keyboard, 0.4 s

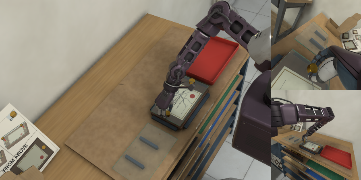R -15 1018 685, 0 100 0, -68 0 -74, 23, tips 13 20 104, 20 56 105, 5 56 105, -8 34 55, -18 33 50. Base. Camera 1089, -12 77 63, 99 15 0

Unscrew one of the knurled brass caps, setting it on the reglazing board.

> d1 q27 x20 thumb 4 35 -17 index -3 -18 -7 middle -1 -17 -8 ring 0 0 -3 little 0 0 -2
